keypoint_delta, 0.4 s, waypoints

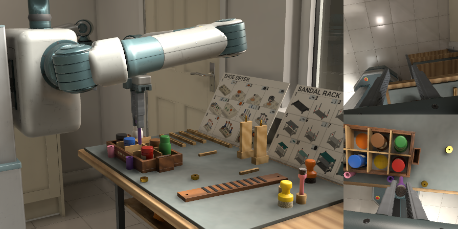R -117 362 1509, 1 100 0, 47 -1 -88, 22. L -372 317 1991, 0 100 0, 86 0 51, 54. Base. Camera 541, 0 22 98, 100 1 0

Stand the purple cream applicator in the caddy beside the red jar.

R462543519502499498497500506 L500500500 B500500500
